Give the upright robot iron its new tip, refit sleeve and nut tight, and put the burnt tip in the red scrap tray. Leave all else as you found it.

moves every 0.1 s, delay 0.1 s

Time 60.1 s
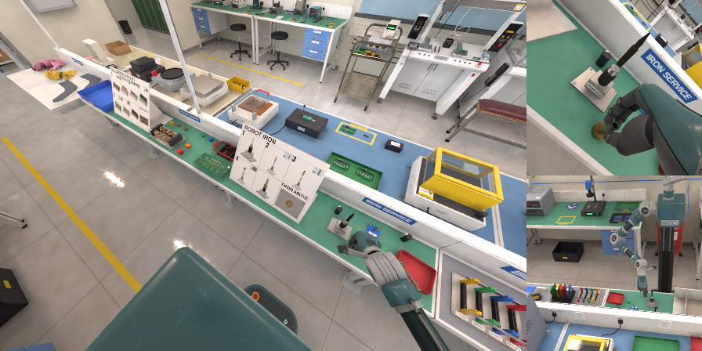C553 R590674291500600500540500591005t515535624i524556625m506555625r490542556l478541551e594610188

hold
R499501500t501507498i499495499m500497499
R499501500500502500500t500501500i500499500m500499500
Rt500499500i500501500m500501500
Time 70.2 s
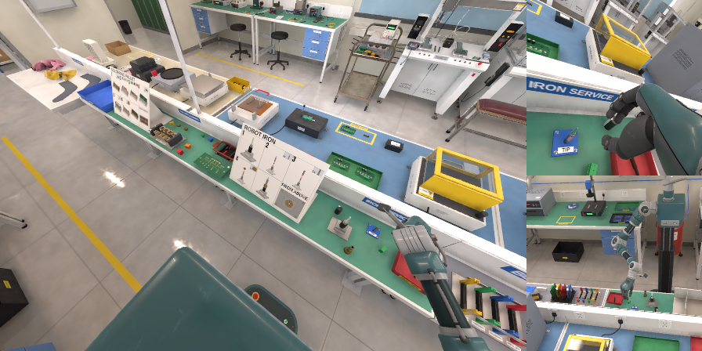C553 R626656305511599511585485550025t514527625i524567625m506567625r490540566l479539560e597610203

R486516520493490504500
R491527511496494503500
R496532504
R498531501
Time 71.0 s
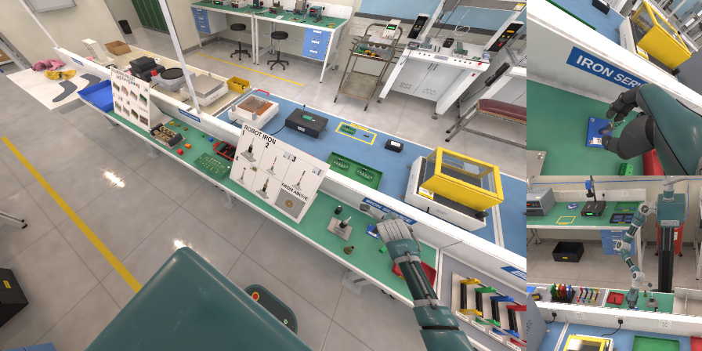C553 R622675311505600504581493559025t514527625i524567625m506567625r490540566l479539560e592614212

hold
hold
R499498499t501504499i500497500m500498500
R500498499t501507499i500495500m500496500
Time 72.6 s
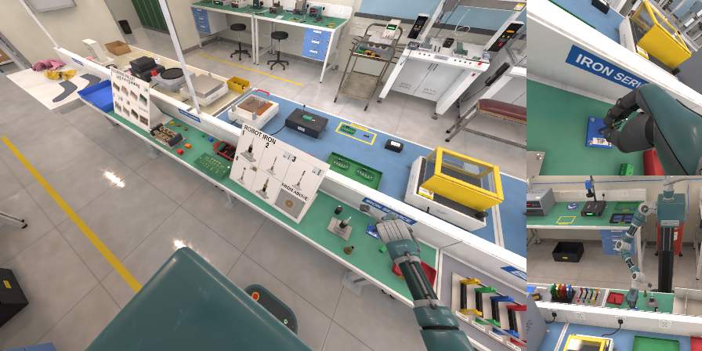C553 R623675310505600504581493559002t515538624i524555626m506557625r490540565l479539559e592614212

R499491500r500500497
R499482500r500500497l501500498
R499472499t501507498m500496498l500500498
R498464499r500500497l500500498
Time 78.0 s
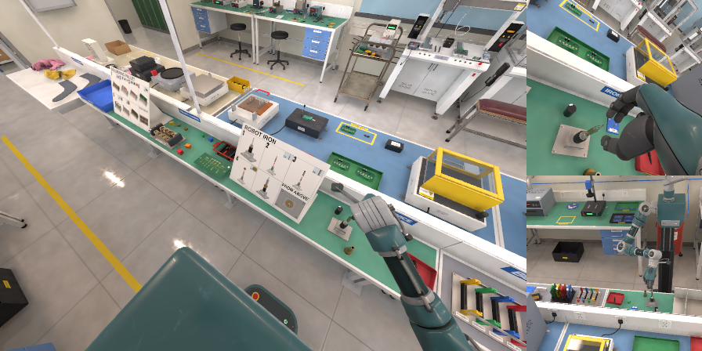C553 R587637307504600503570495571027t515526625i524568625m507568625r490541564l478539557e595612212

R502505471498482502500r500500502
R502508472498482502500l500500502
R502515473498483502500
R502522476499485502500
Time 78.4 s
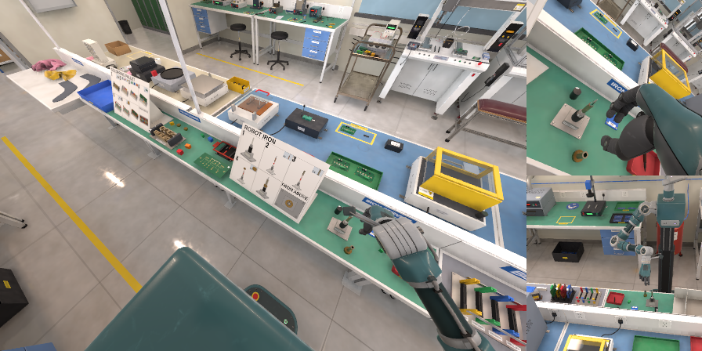C553 R588641296501600501549499587027t515526625i524568625m507568625r490541566l478539559e601605196

R501531483499490501500
R500536492500495500500
R499534498500498500500
R498528499
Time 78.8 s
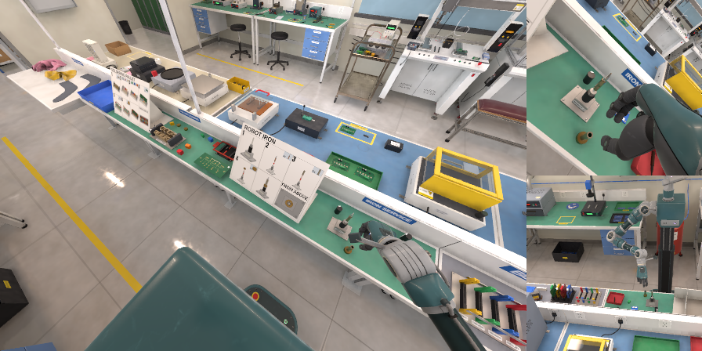C553 R589655291500600500540500592027t515526625i524568625m507568625r490541566l478539560e600604188

R498516499
hold
R499500500
hold
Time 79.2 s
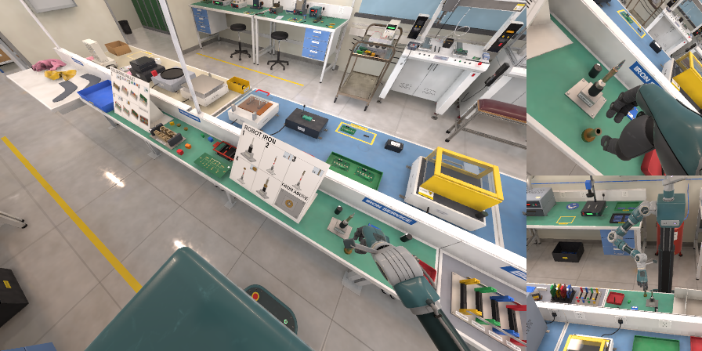C553 R589660291500600500540500592027t515526625i524568625m507568625r490541566l478539560e599605188

R498501500
R498509500
R498518501e498503501
R498521501
R499520500
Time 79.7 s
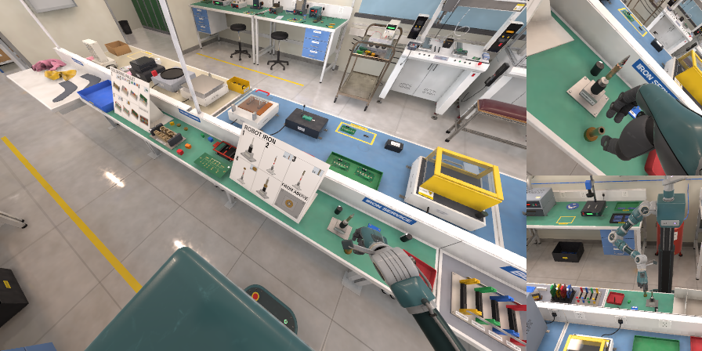C553 R589666291500600500540500592027t515526625i524568625m507568625r490541566l478539560e598607189

R498519499
R498517500
R498510500
hold
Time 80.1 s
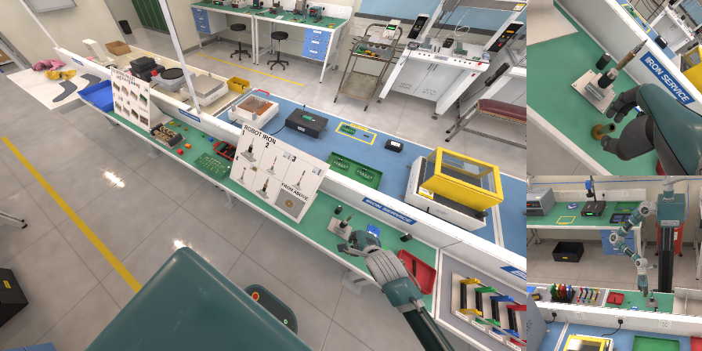C553 R589673291500600500540500592027t515526625i524568625m507568625r490541566l478539560e595609189

hold
Rt500504500i499498500m500498500
Rt500506500i499496500m500495500
R499500500t500506500i500496500
Rt500505500i500496500m500495500
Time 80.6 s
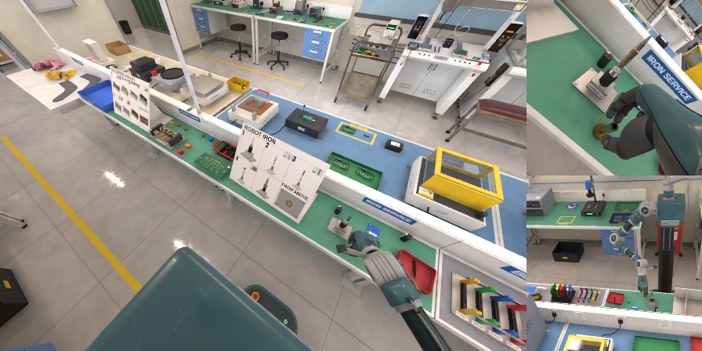C553 R589673291500600500540500592020t515530625i523565625m507565625r490541566l478539560e595609189

Rt500505500i500496500m500495500
Rt500505500i500495500m500495500
Rt500505500i500495500m500495500
Rt500502500i500495500m500498500
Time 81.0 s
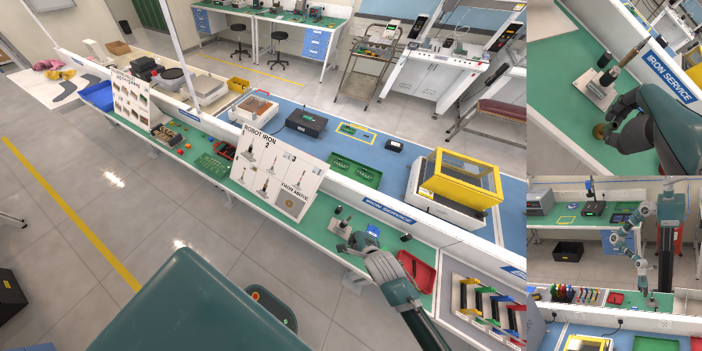C553 R589673291500600500540500592010t515535625i524560625m507560625r490541566l478539560e595609189

Rt500500499i500495500m499500500
Rt500505498i500499499m500498499
Rt500510497i499499499m500496498r500500498l501500499
Rt501511497i499499499r500500497l501500497
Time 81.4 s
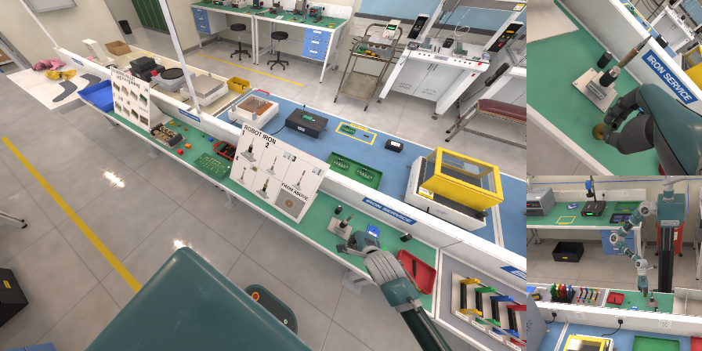C553 R589673291500600500540500592008t515536624i524558625m507559625r490541566l478539560e595609189

R499498499i499497499m499495498
R499489499500496500500t500508498r500500497l501500497
R499478499500492500500t500507498r500500497l501501497
R499471500500487500500i499496499m500495498
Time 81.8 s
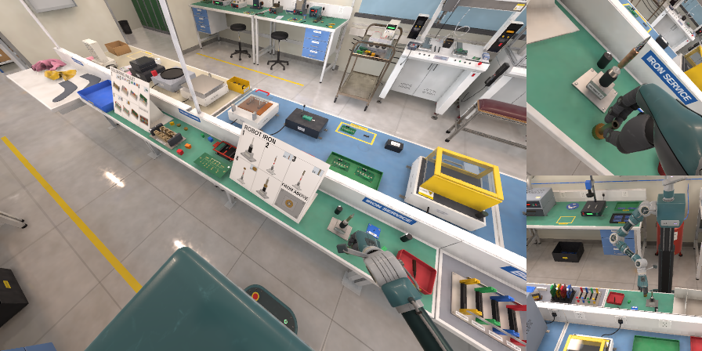C553 R589670291500600500537500593006t516537624i524558625m506559625r490541563l479539556e598606188

R499469500500483500500r500500497l500501498
R499469499500481500500
R498469499500480500500t499509497i499496498r500501497l500501498
R498469500500480500500t499510497i499495498m500494498
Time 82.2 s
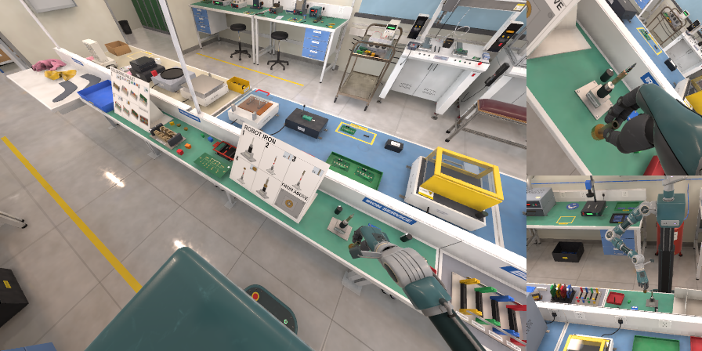C553 R589656291500600500509500600006t516537624i523558625m506558625r490541559l479540553e606596188

R498469500500480500500r500501498l500501498
R499469500500480500500t500510497r500501498
R499469500500481501500m500494497l500501499
R498469502500481501500
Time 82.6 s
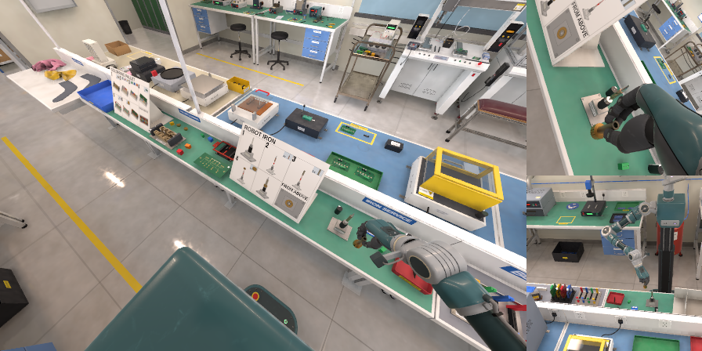C553 R589642291500600500480500598006t515537624i523557625m506558626r490542557l478541551e612586189

R498470506500480500500
R497471515500481500500
R496474525500483500500
R495482534500488500500
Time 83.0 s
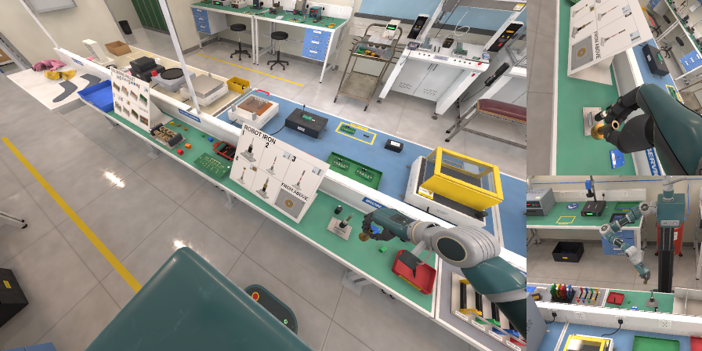C553 R588630297500600500454500589006t515537624i523557625m506558625r490542557l478542551e615583197

R495491539500493500500
R495498537
R496500530
R497500517
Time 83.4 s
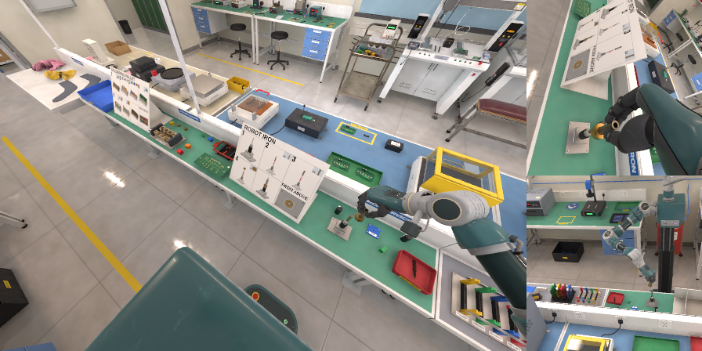C553 R587629312500600500448500586006t515537624i523557625m506558625r490542557l478542551e613587213

hold
R498500499500500500500
hold
hold
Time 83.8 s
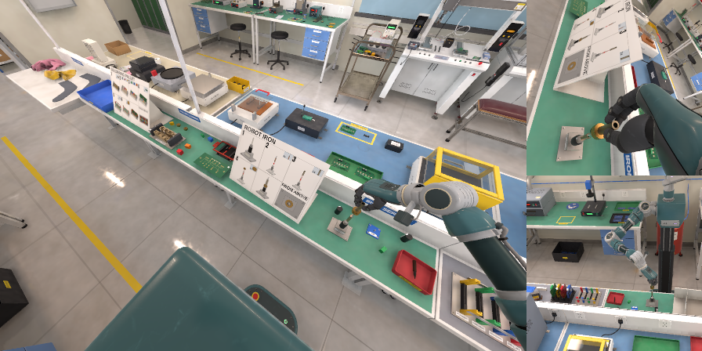C553 R587629314500600500448500586006t515537624i523557625m506558625r490542557l478542551e613588215

R499509500
R499519499
R499523499
R499520500
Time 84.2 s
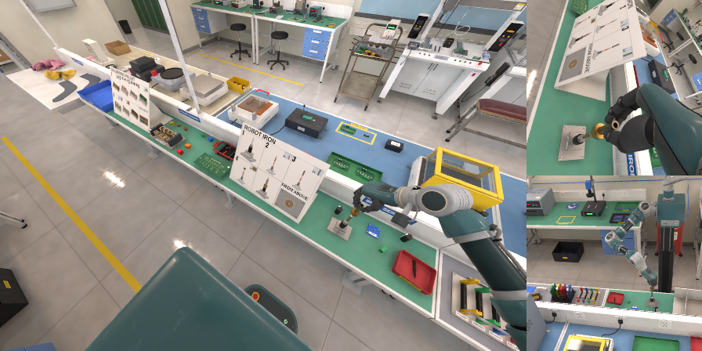C553 R587635314500600500448500586006t515537624i523557625m506558625r490542557l478542551e612590214

R499516500
R498512500
R498506499
hold
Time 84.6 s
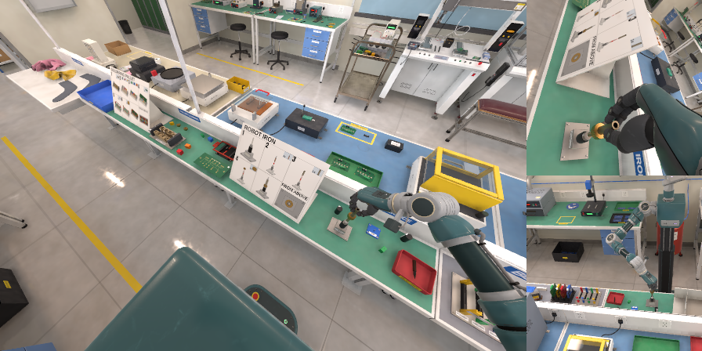C553 R587641314500600500448500586006t515537624i523557625m506558625r490542557l478542551e611592214

hold
hold
R498509500
R498518499
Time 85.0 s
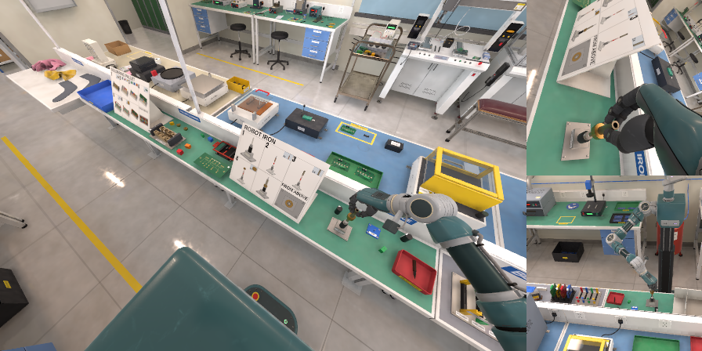C553 R587641314500600500448500586006t515537624i523557625m506558625r490542557l478542551e610593214

R498522499e497505499
R499521499
R499518499
R499514499
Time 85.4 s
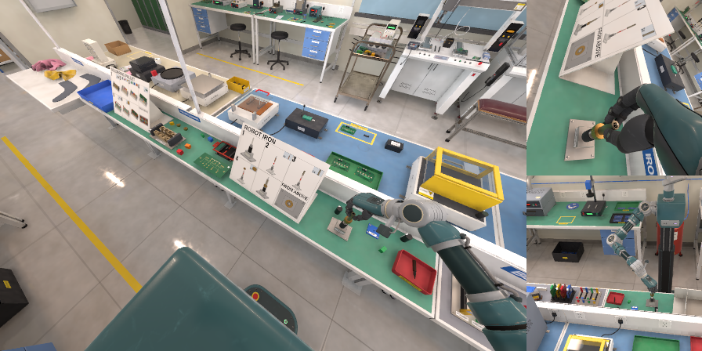C553 R587651313500600500448500586006t515537624i523557625m506558625r490542557l478542551e609595214

R498507499t499510497r500501499
hold
hold
hold
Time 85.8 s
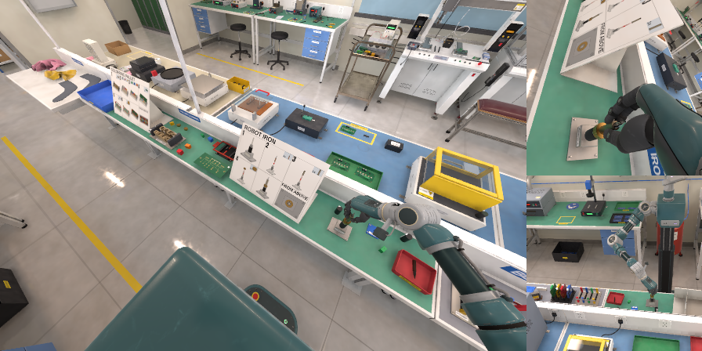C553 R587653313500600500448500586006t515537625i523557625m506558625r490543556l478542551e609596214

R499502499500499500500t499505499i500498500m500497499
R499502499500498500500t500501500i500501500m500500501
Rt500499500m500501500
Rt500499500i500502500m500502500
R498500500t500498500i500502500m500502500
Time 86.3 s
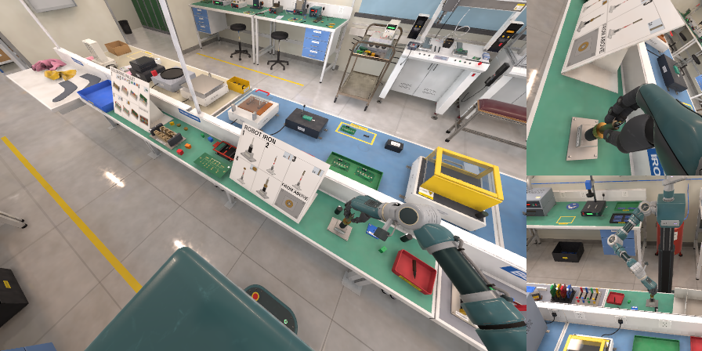C553 R587653313500600500447500585009t515535625i524558625m506559625r490543556l478542551e608596214

R498500500500499500500t500497500i500503500m500503500
R498504500500492500500t500491500i500509500m500509500r500498504l500498502
R498509500500486499500t500488499i500512500m500512499r500499503l501498503
R498511501500483499500m500509500r500498507l501498506
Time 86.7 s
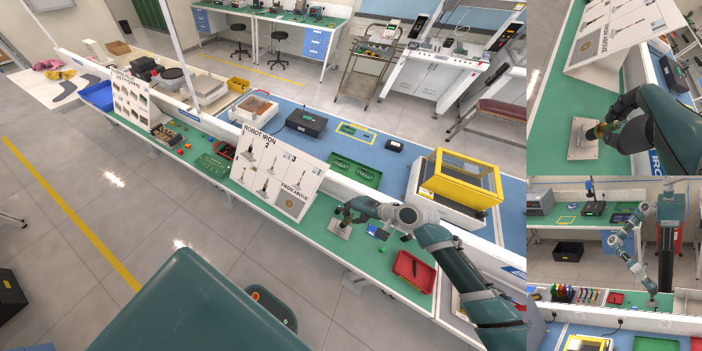C553 R587656313500600500438500579025t515527625i524567625m506568625r490541559l478540553e608596216

R498512501500482500500m500504500
R498512501500482500500t500498500r500500504l500499503
R499511500500480500500r500500502l500500502
R499507500500468500500r500500502l500500502
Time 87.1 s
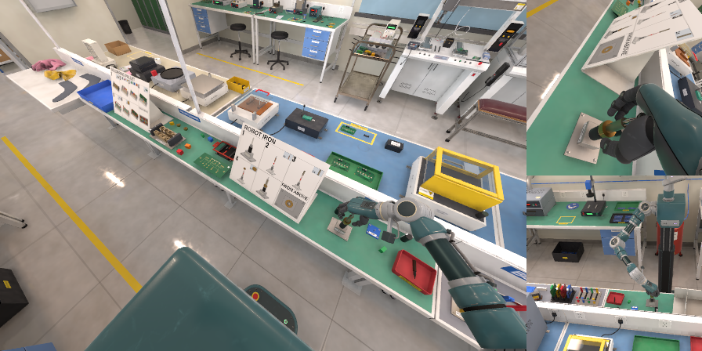C553 R587661313500600500419500558035t515522624i524572625m506572625r490541564l479539558e605598223

R499502500500455499500
R499499501501448499500r500500502
R499499500500447500500
R499499499499447500500
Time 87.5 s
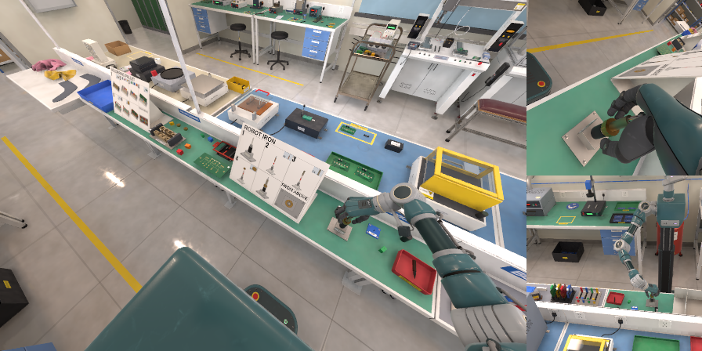C553 R587662314500600501400500501035t515522624i524572625m506572625r490541566l479539559e600595242

R499499499500447499500e479482550
R499498500500447499500
R500498499500447499500
R499499499499447499500
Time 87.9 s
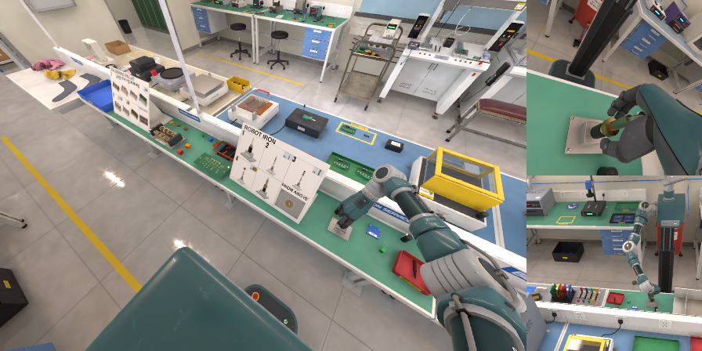C553 R587661313499600501428500430035t515522624i524572625m506572625r490541566l479539559e591589259

R499499499499450498500
R499499499500468499500
hold
hold
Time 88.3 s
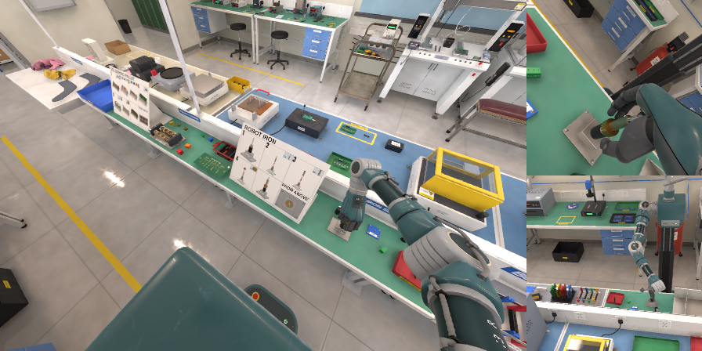C553 R587661313499600500478500402035t515522624i524572625m506572625r490541566l479539559e589587263

hold
R498500500500500499500t500503500i500498500m500498500
Rt500505500i500493500m500495500
Rt500505500i500491500
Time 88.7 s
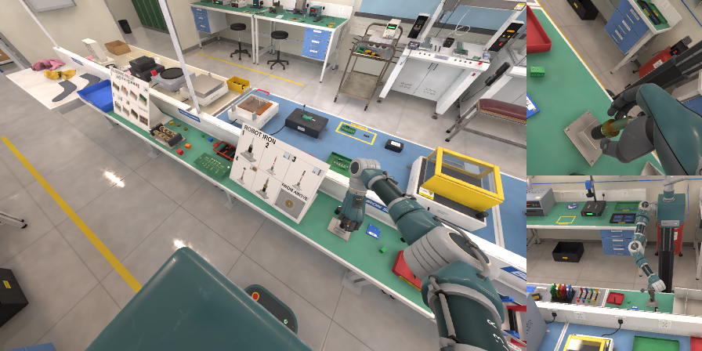C553 R587662313500600500478500402033t515523624i524571625m506571625r490541566l479539559e588587263

Rt500504500i500496500m500495500
Rt500504500i500496500m500495500
Rt500499500i500499500m500498500
Rt501505499i500497499m500499499r500500499
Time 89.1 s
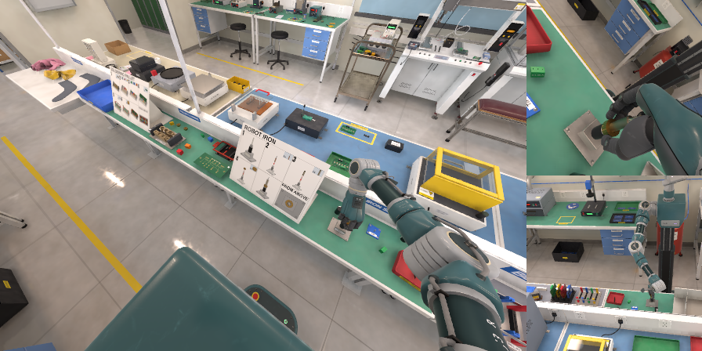C553 R587661313500600500478500402024t515526624i524564625m506566625r490541566l479539559e588587263

Rt501511497i499495498m500496498r500500497l500500498
R498499500500504500500t501516495i499493498m500494497l501500497
R498499500500523500500t501512497i499495499m500495498r500500497
R497499499500543500500i499494499m500494498r500500497l501501497e507504491
R497499499500553500500
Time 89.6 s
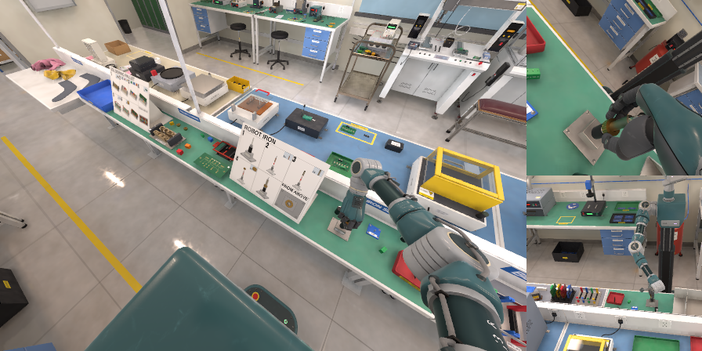C553 R587662313500600500456500410021t515529624i524564625m507566625r490541563l479539556e590588261

R498499500500555500500r500500497l500500498
R498499500500556500500m499494498r499500497l500500498
R498500500500556500500l500500498e524513454
R498500500501555500500r500501497l500501498
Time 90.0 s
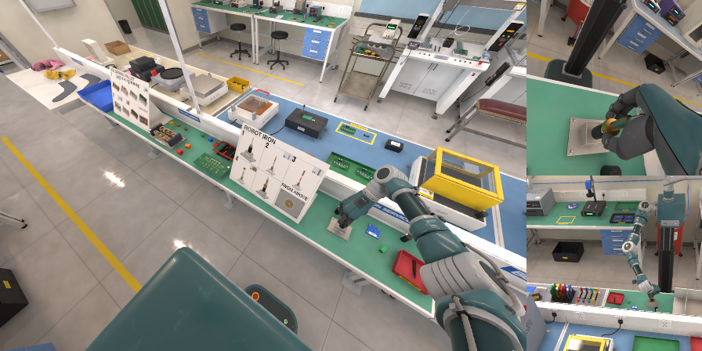C553 R587662313500600499404500470021t516529624i524564625m506565625r490541559l479540554e599594246

R498499500501555500500t500512497i499493498l500501498
R499499500500556500500t500514497m500494498r500501498
R499500500500555501500t500511497i499494498m500495498r500501499l500501499
R499500501501551501500e508503457
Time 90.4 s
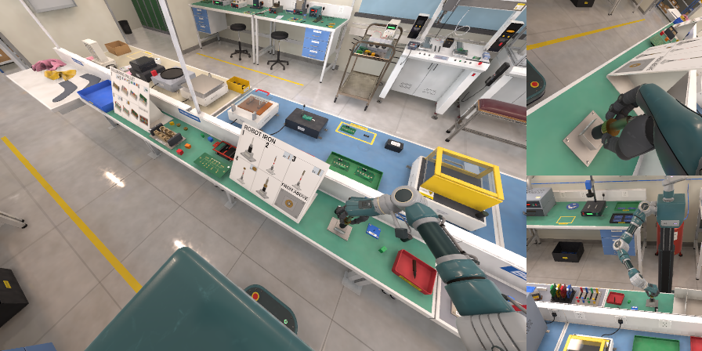C553 R587662313501600499413501549020t516529624i524563625m506565625r490541557l478541551e605598224

R499500500501546500500r499501499e503504466
R499500500500543500500t500511497r499501499
R499500500500542500500t500512497m500494498
R498499500500542500500t500514496i498493498m500493498
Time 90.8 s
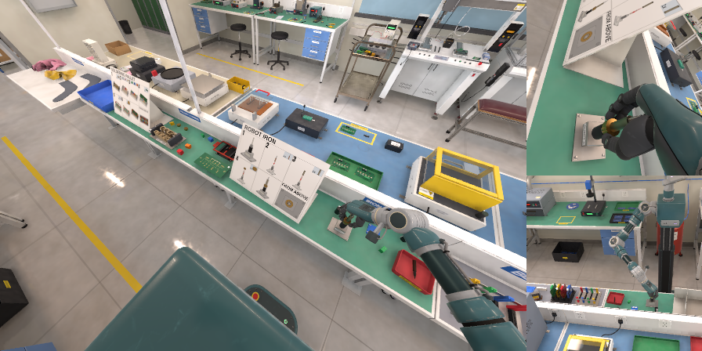C553 R587662314500600499463501593021t515529624i524563625m506565625r490543556l478542551e605601212

R498499500500544500500t501516495i498492497m500492497e479525489
R499499501500548500500i498492498
R500499500500552499500
R500499500500555499500
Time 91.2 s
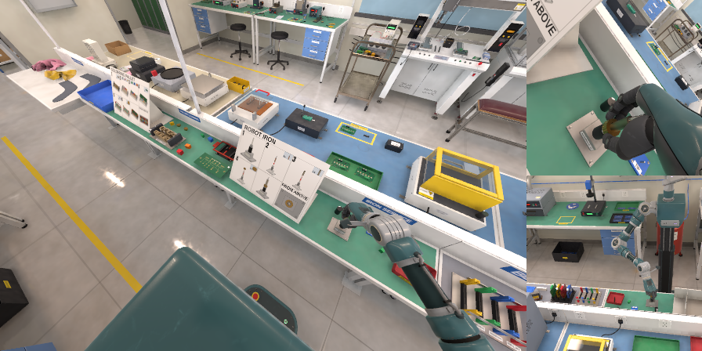C553 R586662314499600500538500593020t515529624i524563625m507565625r490543556l478542551e593614209

R500499500499556499500e457530527
R500499500499556499500
R501499500499556499500
R500499499499556500500e459510546
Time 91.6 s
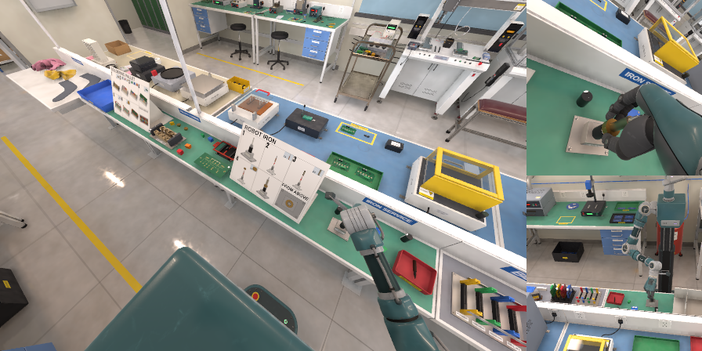C553 R587662314499600501589500545020t515529624i524563625m507565625r490543556l478542551e575625222

R499499499499544499500t500511497i499495498m499495498
R499499499499521499500
R499498498499505500500
Rt501512497
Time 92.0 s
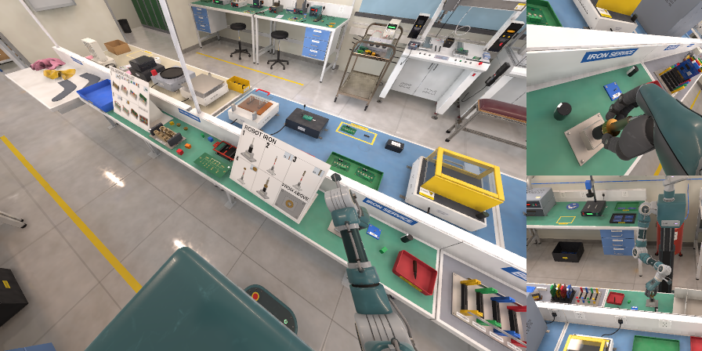C553 R587662313500600500600500496021t515528624i524563625m506565625r490543556l478542551e567625231

R499499499t501514496i499493498m500494498
Rt500507498i499496499m500497499
R499499499500498500500t499500500i500501500m500501500
R499499499500485500500t500499500
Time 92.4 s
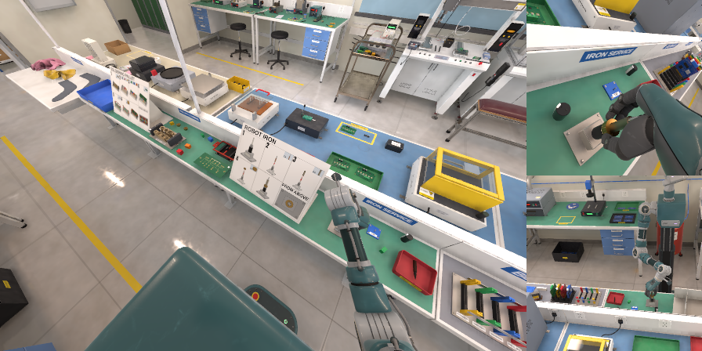C553 R587662313500600500600500496021t516528624i524563625m506565625r490543556l478542551e567625231

R499499499500464500500t500499500i500502500m500502500
R499499499500448499500t500498500i500502500m500503500e540491460
R498500499501443500500t499498500i500503500m500503500
R497501499501442500500t499498500i500503500
